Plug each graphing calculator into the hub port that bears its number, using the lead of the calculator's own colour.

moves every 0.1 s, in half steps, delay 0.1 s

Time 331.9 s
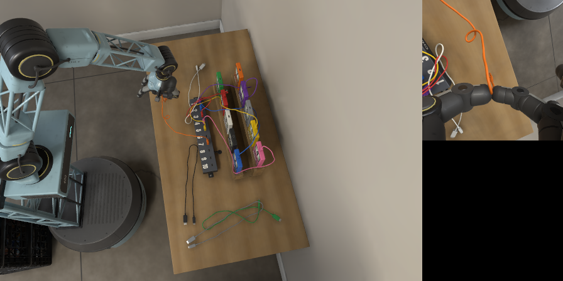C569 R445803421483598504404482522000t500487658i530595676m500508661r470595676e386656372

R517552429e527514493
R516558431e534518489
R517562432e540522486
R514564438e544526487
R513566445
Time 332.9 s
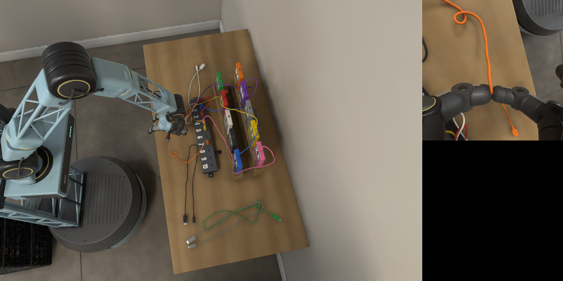C569 R452837391483598504404482523000t500487658i530595676m500508661r470595676e407669365

R503540486
R501530493
R500522497e508514511
R500510500e503508511
Re499502504
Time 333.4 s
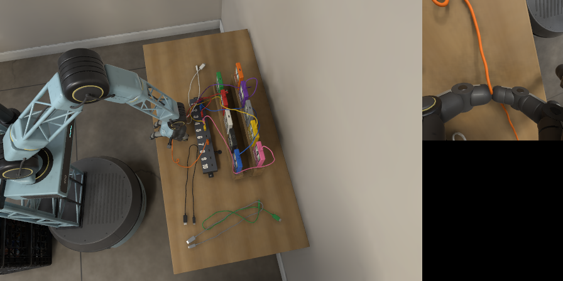C569 R452846388483598504404482523000t500487658i530595676m500508661r470595676e413676366

hold
hold
R500502500
R500506500t500502497i500508496m500496496r500508496
Rt500494499i500517491m500507499r500520489
R500502500t500489500i500523487m500514500r500523486
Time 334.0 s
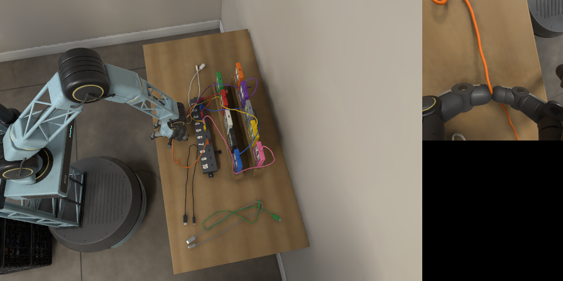C569 R452846389483598504404483523000t500487658i530596675m500508660r470596675e413676366

Rt500488500i500517489m500514500r500519487
R500496500t500492500i500514489r500512490
R500490500m500504500r500507494
R499482499t500499500r500504497
R500474497
